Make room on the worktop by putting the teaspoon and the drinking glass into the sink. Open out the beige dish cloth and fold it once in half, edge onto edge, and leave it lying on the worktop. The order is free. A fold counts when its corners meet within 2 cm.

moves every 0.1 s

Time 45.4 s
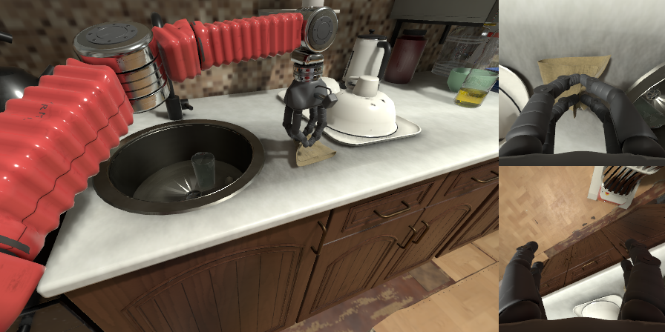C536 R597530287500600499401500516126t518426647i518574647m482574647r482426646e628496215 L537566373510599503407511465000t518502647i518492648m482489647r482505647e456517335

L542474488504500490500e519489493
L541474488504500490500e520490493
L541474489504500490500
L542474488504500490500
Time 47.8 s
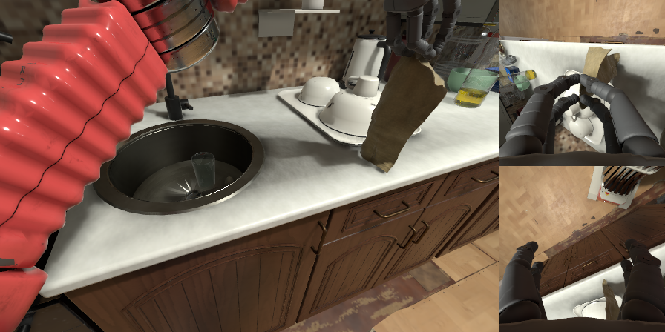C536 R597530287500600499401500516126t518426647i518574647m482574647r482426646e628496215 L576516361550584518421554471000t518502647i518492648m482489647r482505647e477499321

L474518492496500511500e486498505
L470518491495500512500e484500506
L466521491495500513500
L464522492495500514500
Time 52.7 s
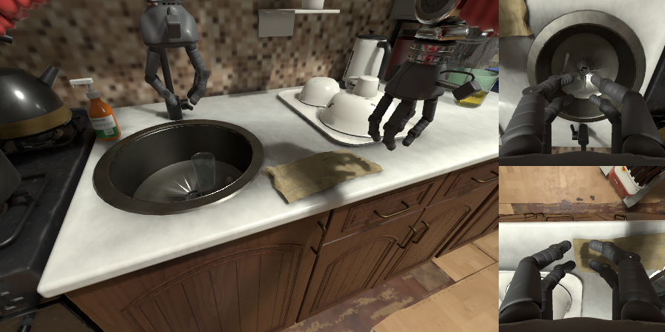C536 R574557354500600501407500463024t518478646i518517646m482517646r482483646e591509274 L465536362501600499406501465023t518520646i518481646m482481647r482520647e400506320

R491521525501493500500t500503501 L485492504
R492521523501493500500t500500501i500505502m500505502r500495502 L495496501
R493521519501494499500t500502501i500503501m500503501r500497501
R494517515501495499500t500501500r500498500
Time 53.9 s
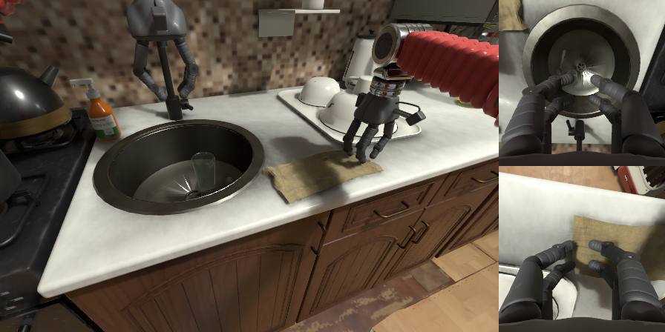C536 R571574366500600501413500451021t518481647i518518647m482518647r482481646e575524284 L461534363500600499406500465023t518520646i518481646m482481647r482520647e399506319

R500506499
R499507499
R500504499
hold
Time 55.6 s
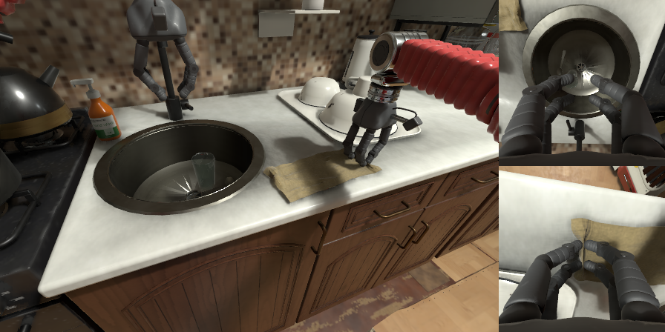C536 R571577367500600500413500451001t518495647i518512647m482510647r482493647e575525285 L461534363501600499406500465023t518520646i518481646m482481647r482520647e399506319

Rt500506500i500499500m500496500r500505500
Rt500501500m500495500r500506500
Rt500501499i500499499m500494499r500507499
Rt500505498i500494498m500495498r500506498
Rt500510496i500488496m500489495r500512494
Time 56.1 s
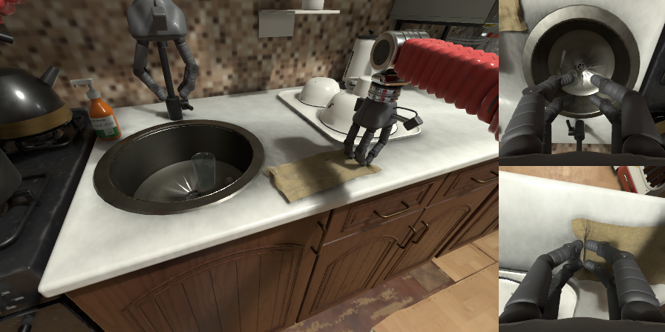C536 R571576367500600500413500451001t518495647i518512647m482510648r482494648e575525285 L461534363501600499406500465023t518520646i518481646m482481647r482520647e399506319

Rt500514493i500482492m500483491r500518490
Rt500515492i500480491m500481490r500519489
Rt500514493m500481491
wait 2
R496494498
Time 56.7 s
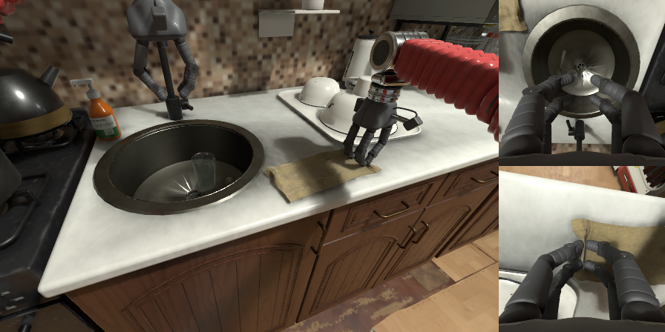C536 R571576366500600500413500451000t518497647i518512647m482510647r482495647e575525285 L461534363501600499406500465023t518520646i518481646m482481647r482520647e399506319

R492485496
R486475493501501500500e504480495
R479469489
R474467487500502500500
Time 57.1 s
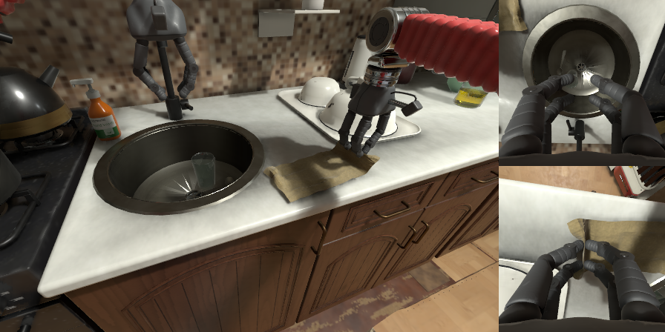C536 R564566363500600501412501452000t518497647i518512647m482510647r482495647e576518283 L461534363501600499406500465023t518520646i518481646m482481647r482520647e399506319

R470470486
R466474484500502501500
R464478482500502501500
R463488482500502500500
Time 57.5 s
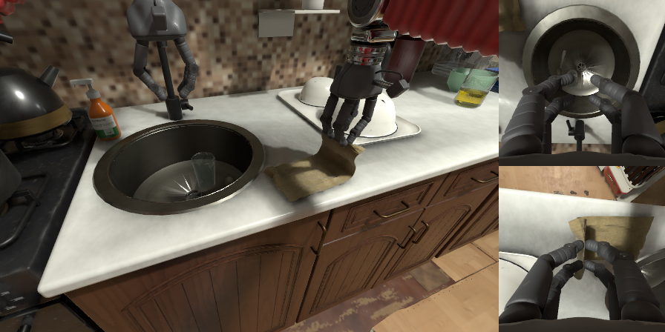C536 R549556357500600501411500455000t518497647i518512647m482510647r482495647e576510280 L461534363500600499406500465023t518520646i518481646m482481647r482520647e399506319

R462498482500502500500e499490496
R462508482500502500500e498494499
R464516483500502500500e498500501
R468521485500502501500e498503503
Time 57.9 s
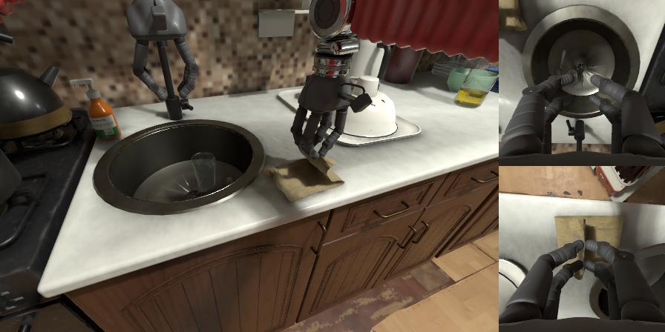C536 R533561349501600501410501457000t518497647i518512647m482510647r482495647e576508279 L461534363501600499406500465023t518520646i518481646m482481647r482520647e399506319

R472521486
R479517489
R484514492
R487514494
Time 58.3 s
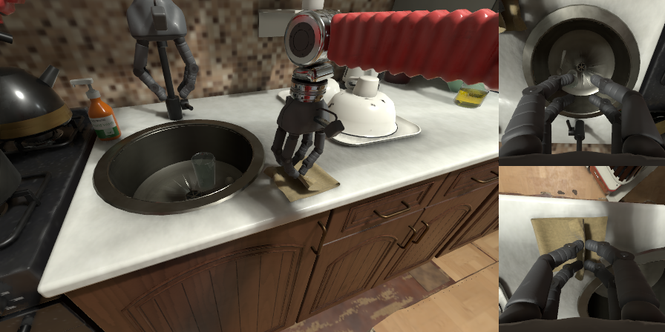C536 R524569345500600501409500458000t518497647i518512647m482510647r482495647e575510280 L461534363501600499406500465023t518520646i518481646m482481647r482520647e399506319

R488514495
R489514495
R491513495
R495508496e498502502
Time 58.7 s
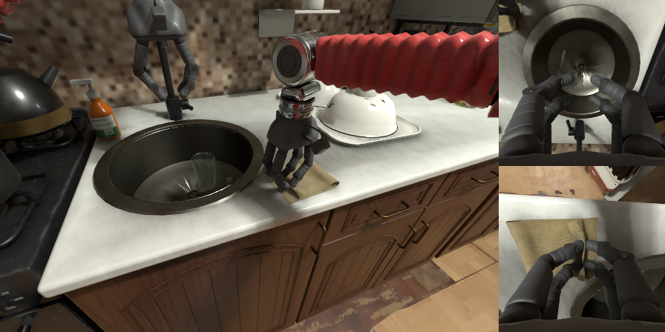C536 R520576344500600500409500458000t518497647i518512647m482510647r482495647e574512281 L461534363501600499406500465023t518520646i518481646m482481647r482520647e399506319

Re499499500
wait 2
Ri500481492r500518491
Rt500506495i500487494m500488494r500510493
Rt500493498i500499498m500501498r500496498
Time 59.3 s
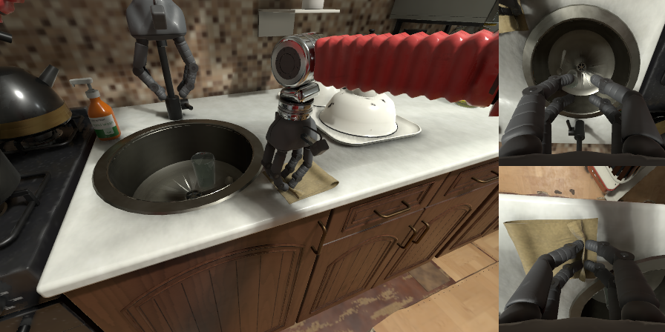C536 R520576343500600500409500458000t518496647i518512647m482510647r482495647e574512281 L461534363501600499406500465023t518520646i518481646m482481647r482520647e399506319

Rt500484499i500508499m500510499r500485499
Rt500483500i500511500m500512500r500484500
Rm500512501
Rt500495500i500505501m500505501r500494501
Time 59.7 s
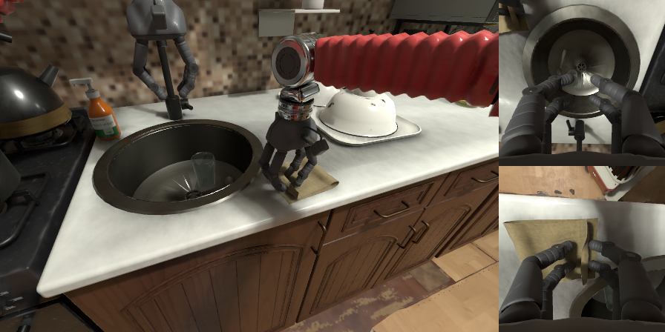C536 R520576343500600500409500458022t518481646i518519646m482518646r482482646e574512281 L461534363501600499406500465023t518520646i518481646m482481647r482520647e399506319

hold
R499498499500501500500t500501500
R494498497
R489497494i500499500
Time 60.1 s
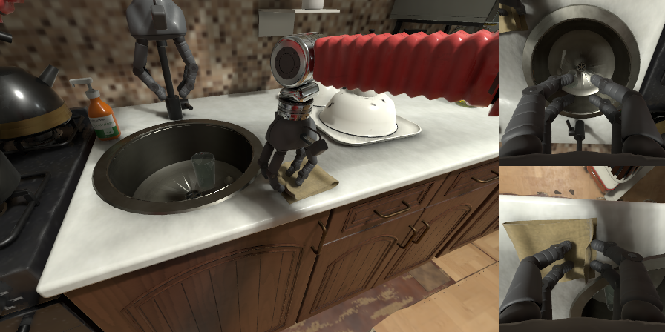C536 R519576343500600500409500459027t518479646i518522647m482521646r482479647e574512281 L461534363500600499406500465023t518520646i518481646m482481647r482520647e399506319

R486497493499500499500
R485497493
R485498493500500500500
R485498492
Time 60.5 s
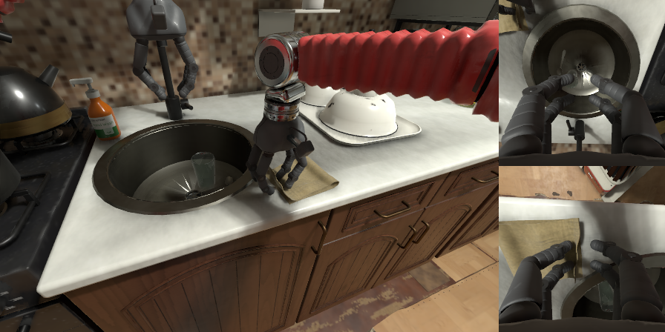C536 R514575341500600499409500459026t518479646i518521647m482521646r482479647e570511282 L461534363501600499406500465023t518520646i518481646m482481647r482520647e399506319

R486495493
R488491494e492493499
R492480496e492488497
R495471497e494488496
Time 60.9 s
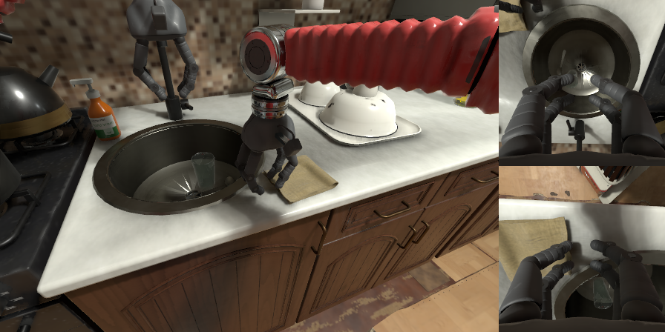C536 R508571338500600500409500459026t518479646i518521647m482521646r482479647e567508281 L461534363501600499406500465023t518520646i518481646m482481647r482520647e399506319

R497471498e495489496
R498476499
R499486498
hold
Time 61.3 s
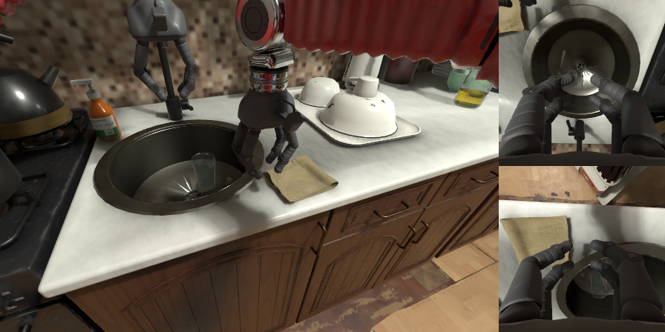C536 R508562338500600500409500459026t518479646i518521647m482521646r482479647e566505280 L461534363500600499406500465023t518520646i518481646m482481647r482520647e399506319

R500498500
hold
hold
R505488494t500498500i500502500m500502500r500498500 Lt500502500i500497500m500497499r500502500
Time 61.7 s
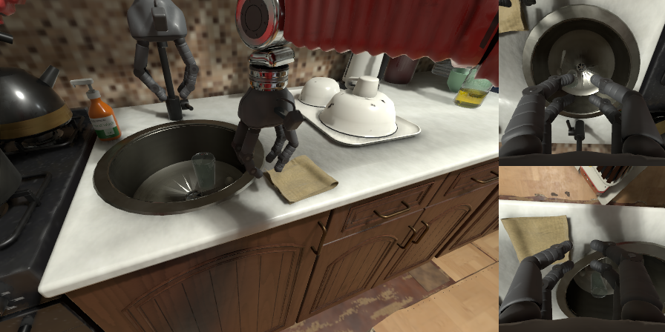C536 R508562338500600500409500459026t518479646i518521647m482521646r482479647e565505280 L461534363501600499406500465023t518520646i518481646m482481647r482520647e399506319

R510476489t500494500i500506500m500505500r500495500 Lt500506500i500494500m500494499r500506500
R515465484t500491500i500509500m500509500r500492500e515481487 Lt500509501i500491500m500491500r500509500
R517460481t500489500i500511500m500511500r500489500e517478484 Lt500511500i500489500m500489500r500511500
R518457480t500489500i500512500m500512500r500488500e516478483 Lt500511500i500488500m500488500r500512500
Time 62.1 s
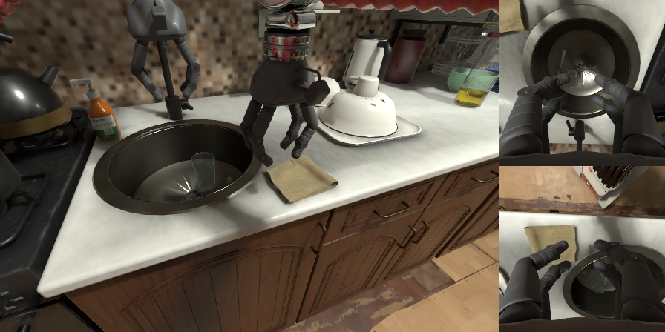C536 R512551333500600500409500459039t518472646i518527647m482527647r482473647e572497275 L461534363501600499406500465036t518527647i518474646m482475646r482526647e399506319

R516461481t500489500i500512500m500512500r500488500e514482484 Lt500511500i500488500m500487500r500512500
R513467485t500489500i500512500m500512500r500488500e511486487 Lt500511500i500488500m500487500r500512500
R510476489t500489500i500512500m500512500r500488500e507490491 Lt500511500i500488500m500488500r500512500
R505487494t500488500i500512500m500512500r500488500 Lt500512500i500488500m500488500r500512500
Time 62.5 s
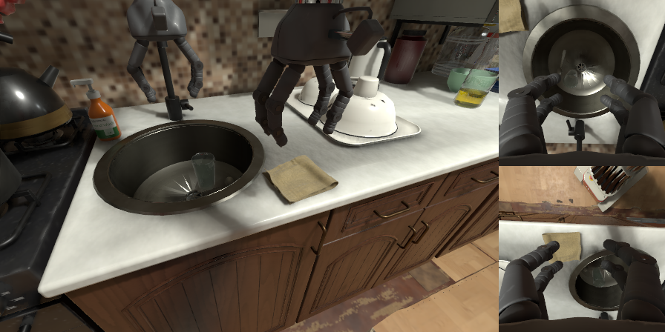C536 R519535326500600500409500459069t518457646i518542647m482542647r482458647e577491269 L461534363501600499406500465067t518542647i518459647m482458647r482541647e399506319

Rt500488500i500512500m500512500r500488499 Lt500512500i500488500m500488500r500512500
Rt500488500i500512500m500512500r500488499 Lt500512500i500488500m500488500r500512500
R500499499t500489500i500512500m500512500r500488500 Lt500511500i500488500m500488500r500512500
Rt500489500i500512500m500512500r500487500 Lt500512500i500488500m500488500r500512500
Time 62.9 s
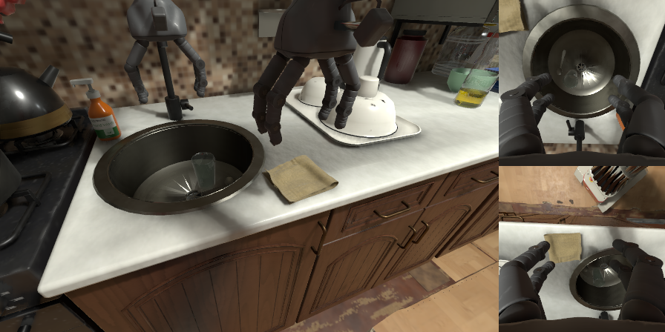C536 R520534325500600500409500459098t518443647i518556647m482556647r482444647e577491269 L461534363501600499406500465095t518556647i518445647m482445647r482555647e399506319

Rt500489500i500512500m500512500r500488500 Lt500512500i500488500m500488500r500512500
Rt500489500i500512499m500512499r500488499 Lt500511500i500488500m500488500r500512500
Ri500510500m500510500r500490500 Lt500507501i500489500m500489500r500511500
R499498499t500494500 Lt500506500
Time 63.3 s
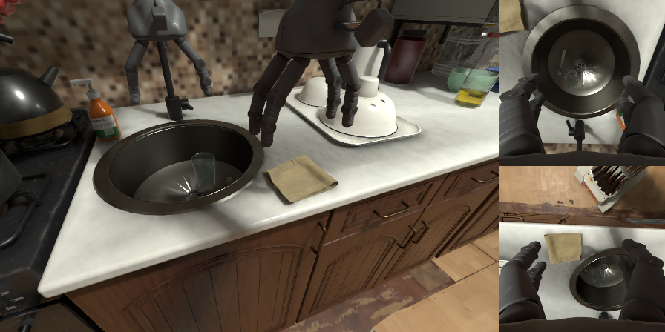C536 R520534325500600500409500459126t518429647i518571647m482571646r482429646e577491269 L461534363501600499406500465125t518570647i518430647m482429647r482571647e399506319

Ri500503500m500503500 Lr500503500
Li500499500
hold
hold
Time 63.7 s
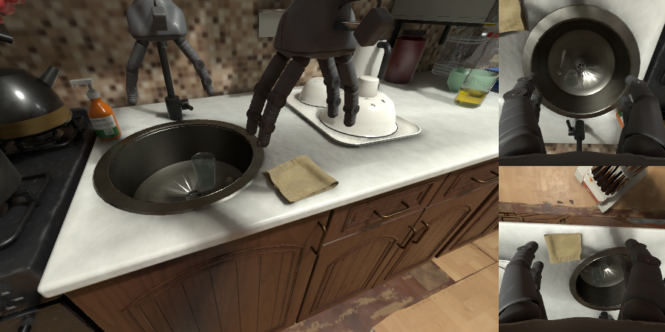C536 R520534325500600500409500459126t518426647i518574647m482574647r482426647e577491269 L461534363501600499406500465126t518574647i518426647m482426647r482574647e399506319

hold
hold
hold
hold
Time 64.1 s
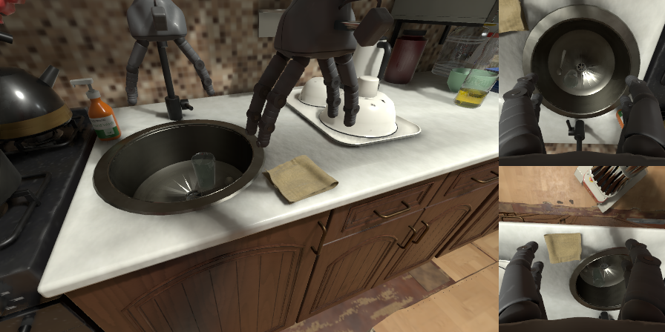C536 R520534325500600500409500459126t518426647i518574647m482574647r482426647e577491269 L461534363501600499406500465126t518574647i518426647m482426647r482574647e399506319

hold
hold
hold
hold
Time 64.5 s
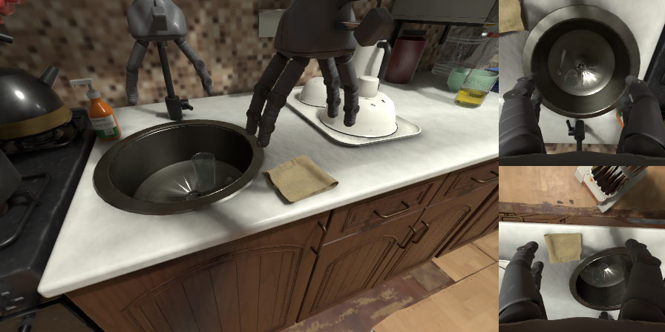C536 R520534325500600500409500459126t518426647i518574647m482574647r482426647e577491269 L461534363501600499406500465126t518574647i518426647m482426647r482574647e399506319

done
